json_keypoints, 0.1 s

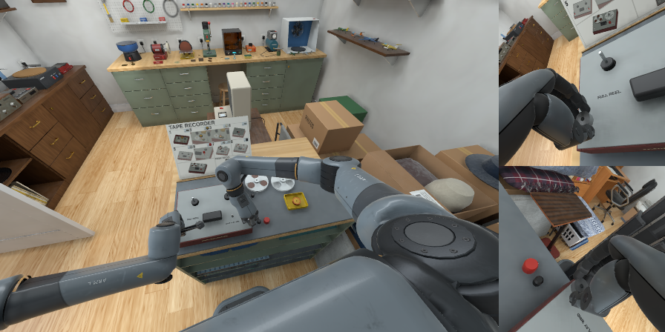R 399 -121 112, 0 0 -100, -97 -26 0, 16, tips 16 29 123, 25 62 125, 6 61 124, -13 42 57. L 437 140 116, 0 0 -100, -97 -24 0, 17, tips 17 -29 124, 25 -63 125, 6 -62 125, -13 -56 121. Base. Head -19 49. Camera 124 -25 754, 62 -22 -75, -33 -94 0
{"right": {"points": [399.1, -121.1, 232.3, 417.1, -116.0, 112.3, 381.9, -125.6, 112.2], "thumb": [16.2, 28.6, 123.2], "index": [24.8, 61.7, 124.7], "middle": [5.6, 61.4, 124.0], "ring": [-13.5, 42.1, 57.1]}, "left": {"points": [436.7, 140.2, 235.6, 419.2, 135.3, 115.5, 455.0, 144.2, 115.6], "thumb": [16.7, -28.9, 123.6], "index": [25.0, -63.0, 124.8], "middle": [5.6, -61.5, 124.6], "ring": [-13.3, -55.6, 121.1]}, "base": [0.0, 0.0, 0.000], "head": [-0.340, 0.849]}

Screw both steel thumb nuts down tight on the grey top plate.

{"right": {"points": [401.5, -102.8, 226.1, 411.4, -98.7, 106.1, 391.6, -108.2, 106.2], "thumb": [20.2, 48.6, 117.2], "index": [23.9, 50.1, 120.7], "middle": [5.6, 53.6, 120.2], "ring": [-13.5, 43.0, 56.1]}, "left": {"points": [435.9, 155.6, 226.4, 425.0, 153.3, 106.4, 446.2, 159.7, 106.4], "thumb": [18.4, -43.2, 120.4], "index": [24.0, -52.1, 121.8], "middle": [5.6, -55.7, 122.8], "ring": [-13.5, -55.6, 121.1]}}
